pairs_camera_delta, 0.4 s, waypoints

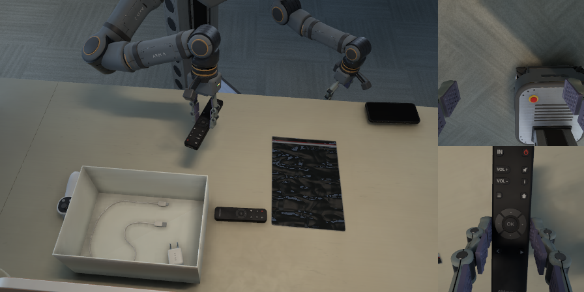R -41 -77 1009, -3 76 65, -91 -29 30, 40. L 453 -201 1385, -3 52 85, -76 54 -36, 106. Camera 1704, 1 -55 -84

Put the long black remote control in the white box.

R: position x=-77 y=+74 z=-116 rotation rx=-1.9 ry=+7.7 rz=+13.7 grip=-39 | L: position x=+0 y=+0 z=+0
